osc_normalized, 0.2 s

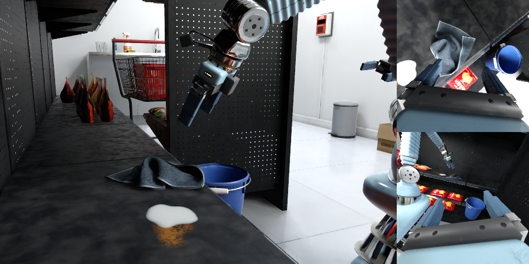R 465 -116 608, -11 99 -9, 92 13 37, 94. L 224 690 523, 46 26 -85, 66 -73 14, 94. Camera -447 944 618, 92 -35 -19, -36 -93 0

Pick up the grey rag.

[0.001, 0.002, 0.000, 0.000, 0.000, 0.000, -1.00, 0.026, 0.152, -0.069, -0.014, 0.153, 0.163, -1.00]
